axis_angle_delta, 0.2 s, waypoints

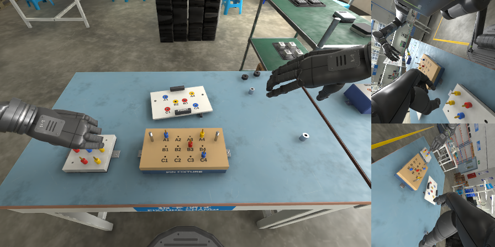R 447 -270 1004, 42 -7 -91, 16 99 0, 96, tips 15 -12 123, 21 106 124, 4 106 125, -13 107 122, -28 104 102. L 367 241 908, 39 -10 -92, 24 97 -1, 12, tips 15 -28 124, 15 -66 126, 6 -43 74, -10 -40 66, -22 -39 60. Base. Head 0 44. Camera 139 0 1280, 62 0 -79, 0 -100 0

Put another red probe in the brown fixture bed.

right position: 0.1 -0.1 -0.1; rotation: -0.57 -0.81 -0.11 0.1; thumb: 0.0 0.0 0.0
left position: -1.6 5.2 -2.9; rotation: 0.05 0.11 -0.99 9.6; gripper: 1.2; thumb: 0.0 0.1 0.0; index: -0.1 0.0 -0.1; middle: 0.0 0.0 0.0; ring: 0.0 0.0 0.0; little: 0.0 0.0 0.0
base: 0.0 0.0 0.0
